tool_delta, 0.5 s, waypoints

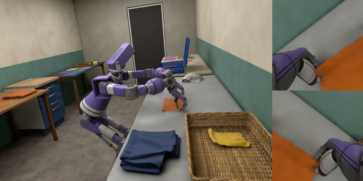R 272 582 1391, -11 99 2, 97 11 -21, 19, tips 15 30 124, 21 64 125, 4 64 125, -13 64 121. L 311 581 1635, -10 99 2, -97 -11 21, 18, tips 15 -30 124, 21 -63 125, 4 -63 125, -13 -64 122. Base. Camera 608, -3 28 96, 99 12 0

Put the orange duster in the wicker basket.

R499506499500500500514t500491500i500509500m500509500r500509500 L501496500502500500514t500509500i500492500m500490500r500491500 B501500500
